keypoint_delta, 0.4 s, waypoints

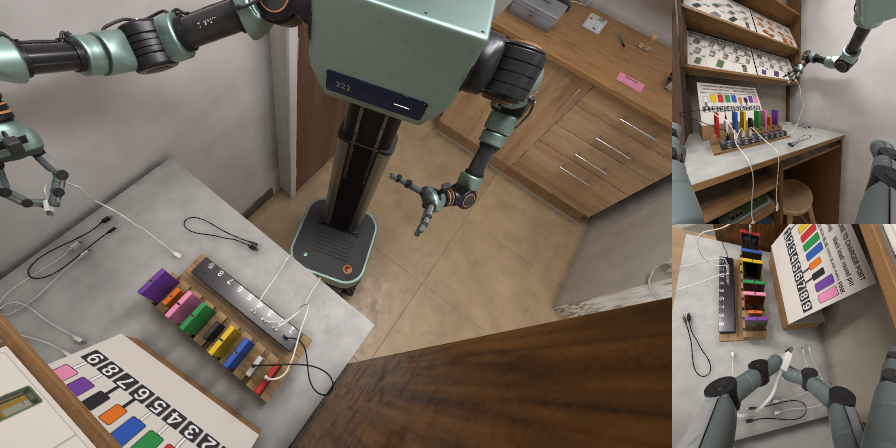R -480 588 295, 22 81 -55, -62 -32 -72, 47, tips 0 -10 145, 12 104 128, -12 5 141. L 296 801 465, -94 -20 -27, -29 5 96, 126, tips 0 96 132, 12 -103 128, -12 -103 128. Base. Camera 1848, 11 90 43, 99 -12 0

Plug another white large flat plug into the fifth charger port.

R524397508460500480481499505t500520489m500480488 Lt500500500i500500500m500500500 B500500500
